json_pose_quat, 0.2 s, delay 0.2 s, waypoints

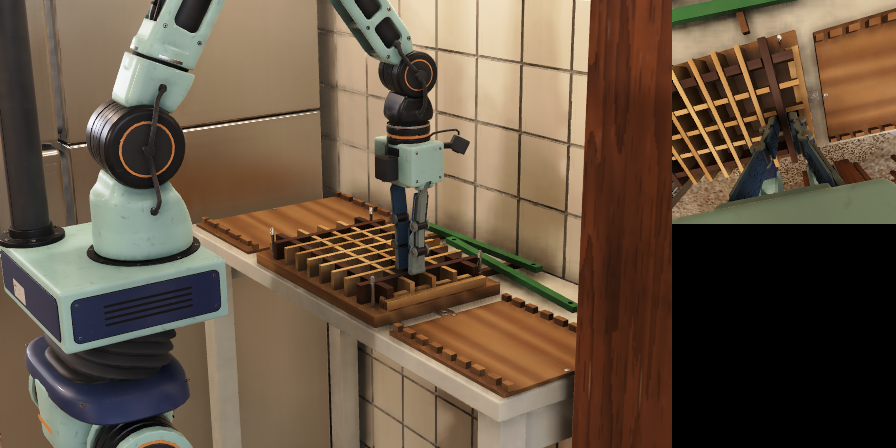R 430 -50 68, 1 0 -100, 2 -100 0, 20. Base. Camera -465 -1295 590, 50 81 -29, 85 -53 -3
{"arm": {"position": [0.430, -0.050, 0.068], "rotation": [0.001, 1.000, 0.010, 0.003], "gripper": 0.020}, "base": [0.000, 0.000, 0.000]}

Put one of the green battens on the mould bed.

{"arm": {"position": [0.448, -0.054, 0.087], "rotation": [-0.004, 0.997, 0.082, 0.005]}}
